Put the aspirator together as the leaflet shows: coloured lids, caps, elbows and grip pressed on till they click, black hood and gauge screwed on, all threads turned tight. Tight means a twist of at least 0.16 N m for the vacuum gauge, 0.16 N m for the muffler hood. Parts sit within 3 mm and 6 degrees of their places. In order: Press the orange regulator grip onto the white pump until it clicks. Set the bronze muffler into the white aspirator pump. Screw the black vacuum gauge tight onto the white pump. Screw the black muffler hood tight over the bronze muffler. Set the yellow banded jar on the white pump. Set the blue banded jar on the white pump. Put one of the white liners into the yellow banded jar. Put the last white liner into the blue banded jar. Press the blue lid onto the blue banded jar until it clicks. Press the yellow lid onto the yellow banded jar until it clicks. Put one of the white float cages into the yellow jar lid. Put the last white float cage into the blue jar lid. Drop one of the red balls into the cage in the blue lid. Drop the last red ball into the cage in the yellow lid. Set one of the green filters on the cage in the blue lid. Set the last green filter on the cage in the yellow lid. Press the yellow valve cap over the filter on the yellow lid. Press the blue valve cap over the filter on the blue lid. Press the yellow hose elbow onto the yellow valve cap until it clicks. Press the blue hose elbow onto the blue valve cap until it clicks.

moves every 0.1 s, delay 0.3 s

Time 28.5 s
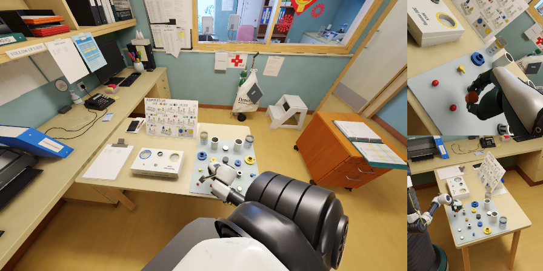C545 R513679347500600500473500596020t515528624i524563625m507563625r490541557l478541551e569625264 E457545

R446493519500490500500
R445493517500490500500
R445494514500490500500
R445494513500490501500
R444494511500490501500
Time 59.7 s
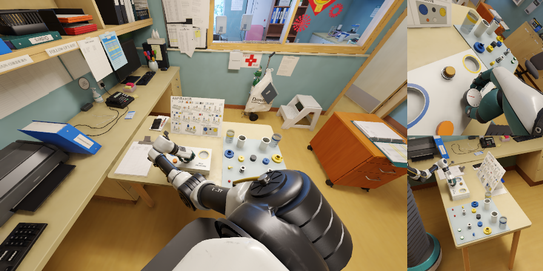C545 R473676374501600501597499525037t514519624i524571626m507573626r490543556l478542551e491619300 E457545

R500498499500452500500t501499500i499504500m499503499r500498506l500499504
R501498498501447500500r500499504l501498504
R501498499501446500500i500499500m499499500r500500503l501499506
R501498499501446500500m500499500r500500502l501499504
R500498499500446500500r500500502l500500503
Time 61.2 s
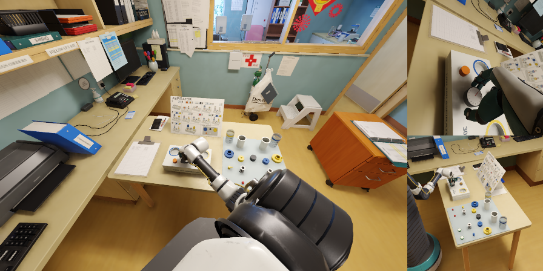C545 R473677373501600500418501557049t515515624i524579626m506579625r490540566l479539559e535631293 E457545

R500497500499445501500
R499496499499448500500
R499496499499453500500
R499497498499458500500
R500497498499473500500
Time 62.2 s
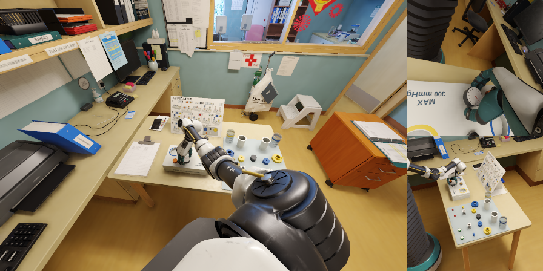C545 R474677373500600500438500421049t515515624i523579626m506579625r490540566l479539559e511609323 E457545

R499498499500502500500t500505500i500495500m500495500
R499498498500503500500
R500498498501505500500i500494500m500495500
R501498498501506500500t500504500i500494500m500495500
R501498499500512500500t500499500i500497500m500495500
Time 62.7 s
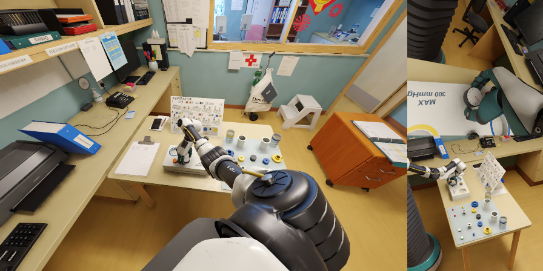C545 R473676373500600500438500422047t515516624i524578626m506578625r490540566l479539559e511609323 E457545

R500498499500520500500t501503499i500497499m500498499
R500499499500534500500t502510498i499494498m500496498r500500498l500500498
R501498499500546500500t502518497i499491498m499493498r500500497l501500497
R501498499500553500500t502518497m499492498
R500498499501555500500t502518497i499490498m500491498r500500497l501501497
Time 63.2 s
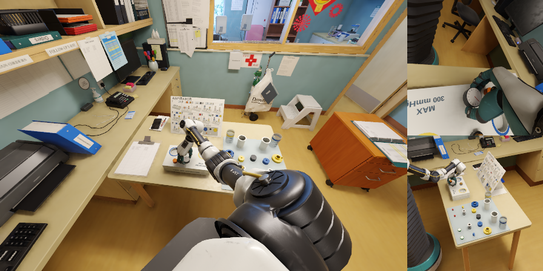C545 R473676373500600500425500434039t514518624i524573626m507573626r490540566l479539559e517613320 E457545

R500498498501555501500i499488497m500490497r500500497
R499498498501555501500l501500498
R499498499501555501500i498489498r500500497l500500498
R499498499501555500500
R500498499501555500500r500501497l500500498
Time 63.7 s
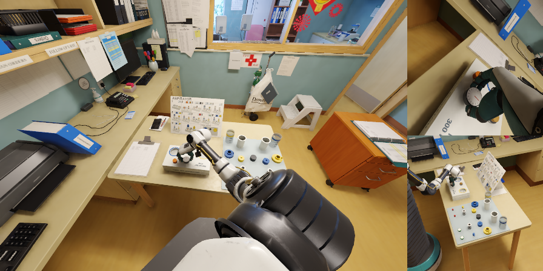C545 R473676374501600500401501515036t515522624i524573625m506573625r490540562l479540555e536626303 E457545

R500498499501555500500
R500498499501555500500t502517496r500501498l500501498
R500498499500556499500
R500499499500557499500
R500499499500558499500r499501499l500501499
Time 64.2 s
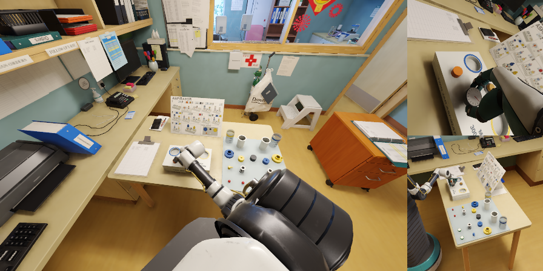C545 R473676374499600499454500589036t515521624i524573626m506573625r490541558l479540553e528634285 E457545

R499499499501558499500
R500499499500558499500
R500499499500557499500r500502499
R500499500500557499500
R500498499500545499500
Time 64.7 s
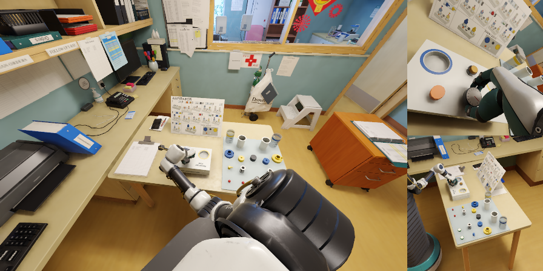C545 R474676374499600500549501587036t515521624i524572626m506572625r490542556l478541551e506631285 E457545

R501498499500525500500
R501498499
hold
hold
R500498499500499500500t501510498i499495499m500496499
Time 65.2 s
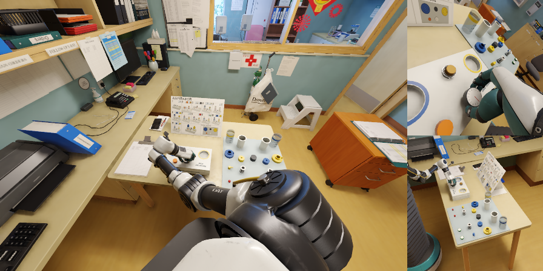C545 R474676373500600500597500525036t514520624i524572626m506572625r490543556l478541551e492619299 E457545

R500498499500498500500t499500500i500500501m500501500
R500498499500496500500t500498500i500502500m500502500
R500498499500491500500t500496500i500504500m500504500
R499499499500475500500t500495500i500507499m500506500r500499502l500499501
R499499498501458500500t500496500r500496504l501498505
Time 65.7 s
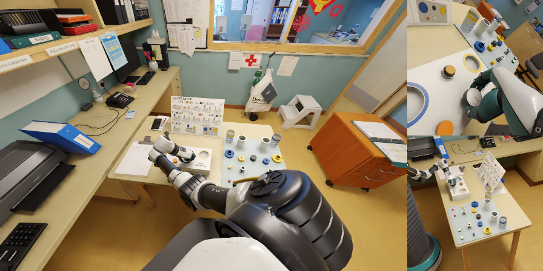C545 R474676374500600500597500526038t514519624i524572626m506572625r490543556l478541551e492619299 E457545

R500499497501448500500t501499500i500503500r500499505l500499504
R501497498501447500500r500499503l501498504
R501497499501446500500r500501505l500499504
R500498500501446500500l501499504
R499499499501446500500l500501503
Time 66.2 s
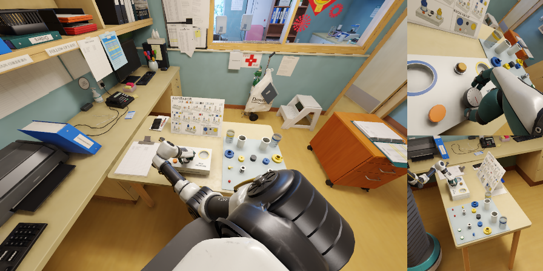C545 R473677373500600500572501569050t514514624i524579625m506578625r490540559l478540554e501627289 E457545

R499498499500446500500r500500502l501500502
R499498499500446501500l500500501
R499498500500446501500r500499501
R500498499500446501500r500499501
R499497499500446501500
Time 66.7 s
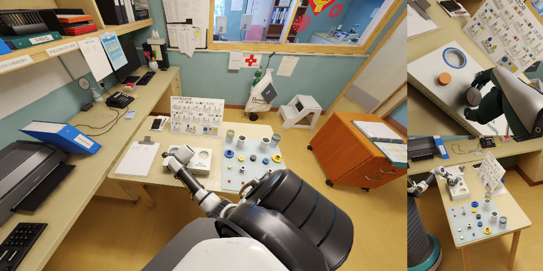C545 R473677374501600500488500599049t515515624i524579626m506579625r490541564l479539559e519634282 E457545

R499498499499446501500
R499498500499446501500
R499498500499446501500
R499497500499446501500
R499497499499446500500
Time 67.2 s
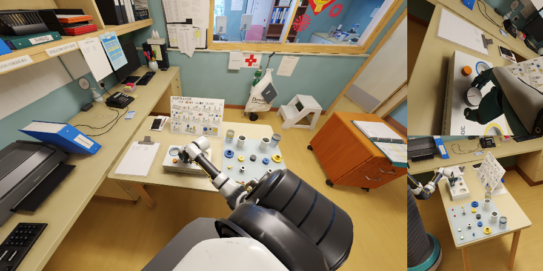C545 R473677373501600501413501549049t515515624i524579626m506579625r490540566l478539560e536630295 E457545

R499497499499446500500
R499497499499450500500
R499497499499454500500
R499497498499466500500
R499496497499481500500
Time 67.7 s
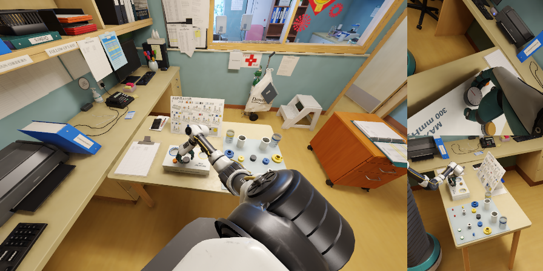C545 R473677374501600501409501459049t515515624i524579626m506579625r490540566l478539560e526619314 E457545

hold
hold
hold
hold
hold
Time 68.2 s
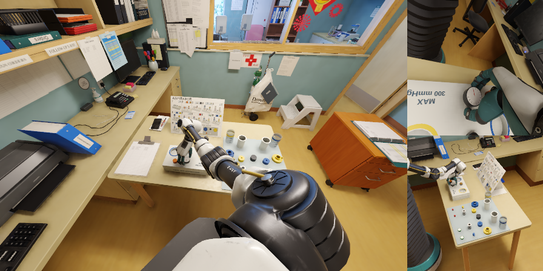C545 R473677373500600500439500421049t515515624i524579626m506579625r490540566l478539560e511609323 E457545

R500498498500502500500t500505500i500495500m500495500
R500498498500504500500
R501498498500505500500t500505500i500494500m500495500
R500498499500506500500t500504500i500494500m500495500
R500498499500512500500t500504500i500499500m500495500
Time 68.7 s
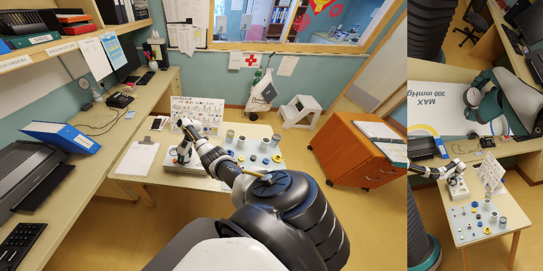C545 R473676373500600500438500422048t515515624i524578626m506578625r490540566l478539560e511609323 E457545

R500498499500520500500i500497499m500498499
R501498499501533500500t501511498i499494498m500496498r500500498l501501498
R501499499501546500500t501517496i499490498m500493497r500500497
R501498498500553500500t502518496m500491498l501500497
R500498498500555501500t502518496i498488498m500490498r500500497l501500497
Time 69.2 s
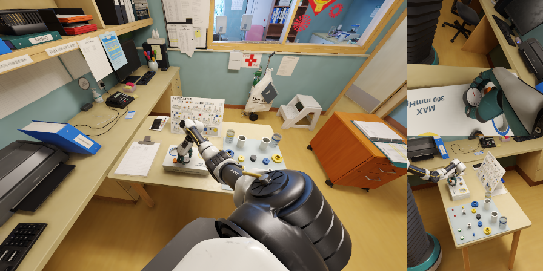C545 R473676373500600500425500434039t515519625i524573626m506573626r490540566l478539560e517613320 E457545

R499498498500555501500r500500497
R499498498501555501500r500500497l500500498
R499498499501554500500r500500497l500500498
R500498499501555500500
R500498499501554500500r500501497l500501498
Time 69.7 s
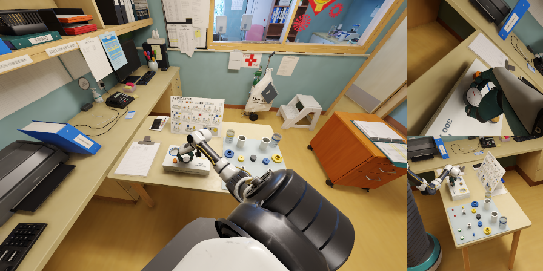C545 R473677373500600499401501515036t515521624i524573626m506573625r490540562l479539556e536626303 E457545

R500498499501555499500
R500499499500556499500
R499499499500557499500r499501498l500501498
R499499499500558499500
R500499499500558498500
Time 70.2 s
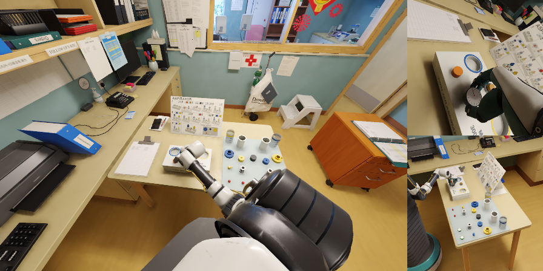C545 R473677374499600499454500589036t515521624i524573626m506573625r490541558l479540553e528634285 E457545

R500499499500557498500r500502499
R499499499500558498500
R500499499500558499500
R500499499500557500500
R500498499500546500500
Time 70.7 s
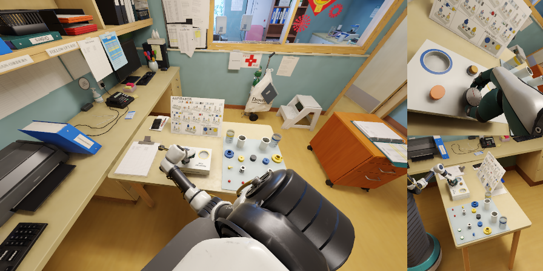C545 R474677374499600500548501588036t516521624i524572626m506572625r490542556l478541551e507631285 E457545

R500498499499525499500
hold
hold
hold
hold
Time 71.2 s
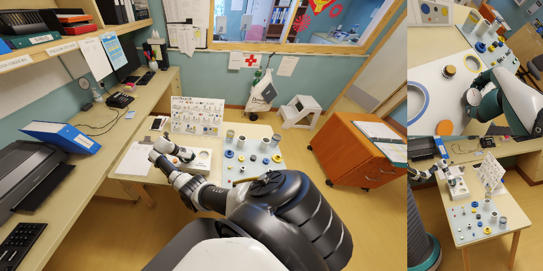C545 R474677373500600500597500525036t515520624i524572626m506572625r490543556l478541551e492619299 E457545

Rt502514497i499493498m500494498
R500498499501499500500t501505499i500498499m500498499
R500498499501496500500t500499500i500501500m500501500
R500498499500491500500t500497500i500503500m500503500
R500498499500475500500t500495500i500505500m500505500
R500499499500458500500t500495500i500506500m500506500r500498504l500500503
R501499497500448500500t500497500m500504500l500499503
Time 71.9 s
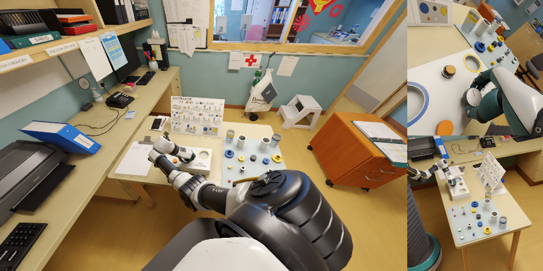C545 R474677374500600500596500527038t515519624i524573625m506573625r490543556l478541551e492619299 E457545

R500498498501446500500i500502500r500498507l501498506
R500498499501446500500t500501500r500500504l500499504
R500498499501446500500r500500503l500500503
R500498499500446500500r500500502l500500502
R500498499500446501500r500500502
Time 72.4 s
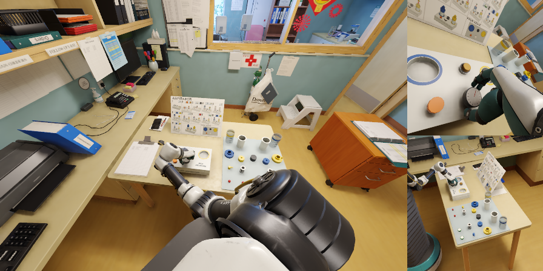C545 R473677374500600499558500581050t515514624i524579625m506579625r490541560l478540554e504630286 E457545

R499498499500446501500r500500502
R499498499500446501500r500500502l501500501
R499499499500446501500
R499498500500446501500r500499501l500500501
R499498499499446501500
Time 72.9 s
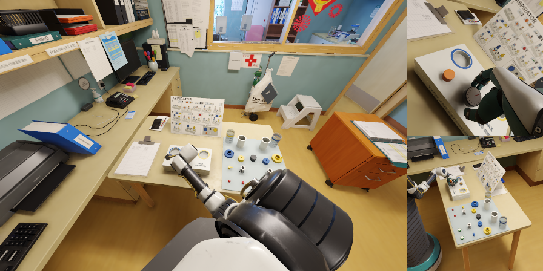C545 R474677374501600500469501595049t515515624i524579625m506579625r490541564l478539558e524634283 E457545

R499498499499446500500
R499498499499446500500
R499498500499446501500
R499497500499446501500
R499497499499447501500
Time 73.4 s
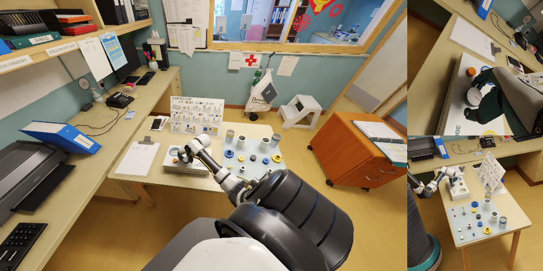C545 R473677373501600501405501532049t515515624i524579625m506579625r490540566l478539559e536628299 E457545

R499497499499450500500
R499498498499454499500
R499497497499465499500
R500496497498481500500
hold
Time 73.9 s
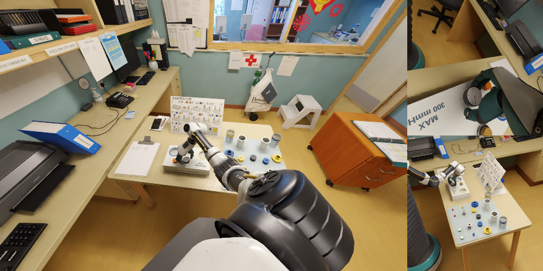C545 R473677374500600502417501445049t515515624i524579625m506579625r490540566l478539559e521617317 E457545

R501497498
hold
hold
hold
R500498498500502500500t500505500i500495500m500495500
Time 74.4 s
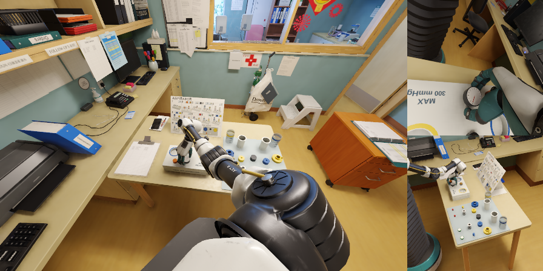C545 R473677374499600500439500421049t515515624i524579625m506579625r490540566l478539559e511609323 E457545

R500498498500504500500
R501498498501505500500t500505500i500495500m500495500
R500497499501506500500t500504500i500495500m500495500
R500498499500512500500t500499500i500495500m500499500
R500498499500520500500t500503499i500498499m500498499
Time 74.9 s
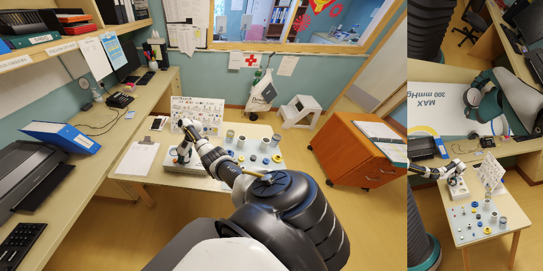C545 R473677373500600500437499423042t515518624i524575625m506575625r490540566l478539559e511609323 E457545

R501498499500534500500t501511498i499496499m500495498r500501498l501500498
R501498499500546500500t502519496i498493498m500492497r500500497
R500498499500553500500t502518496i498491498m500491497l501500497
R500498498501554500500t502518496i499490498m499490497r500500497
R499498498501555501500r500500497l501500498
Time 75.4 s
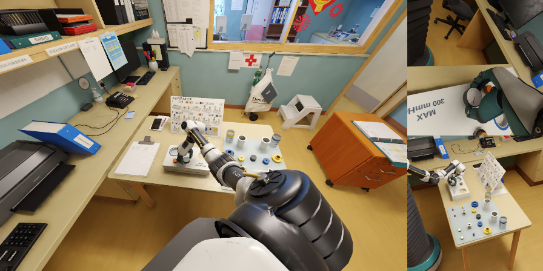C545 R473677373500600500417500444039t515520624i524573625m506574625r490540566l478539559e521616318 E457545

R499498498501555501500r500500497l500500498
R499498499501554501500r500500497l500500498
R499498499501554500500
R499498499501555500500r500501497l500501498
R499498499500555499500
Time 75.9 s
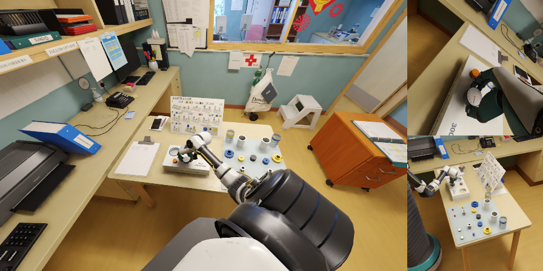C545 R473677373500600500406500533037t515521624i524573625m506573625r490540561l479539555e537628299 E457545

R500498499500556499500
R500498500501557499500i498490498r499501498l500501498
R500498499501557499500
R499498499500558499500
R500498500500557499500r500502499
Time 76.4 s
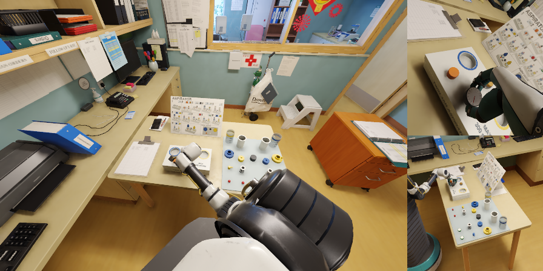C545 R473677373499600499463501593036t515521624i524573625m506573625r490541558l479540553e523634283 E457545

R500498500500557499500
R500498499500558499500
R500498499500558499500
R500498499500546499500
R501498499500524499500
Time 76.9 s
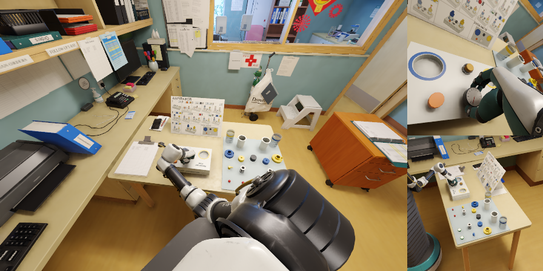C545 R474677374499600500565501576037t515521624i524572625m505572625r490543556l478541551e503629287 E457545

hold
hold
R501498499
Rt501514498i499493499m501494499
Rt500505500i500498500m500498500
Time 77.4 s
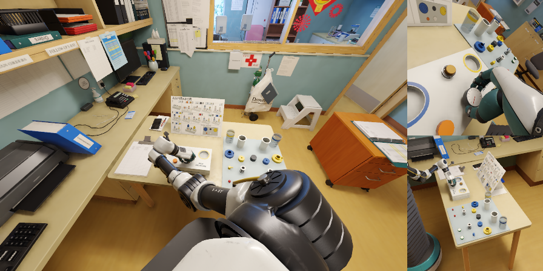C545 R474677373500600501597499525036t514521624i524572625m505572625r490543556l478541551e492619299 E457545

R501498499500499500500t500499500i500501500m500501500
R500498499500497500500t500497500i500504500m499503500
R500499499500491500500t500496500i500505500m500505500
R500499498500475500500m500504500
R500499498500458500500
R500498498500448500500i500501500m500501500r500499502l500499502
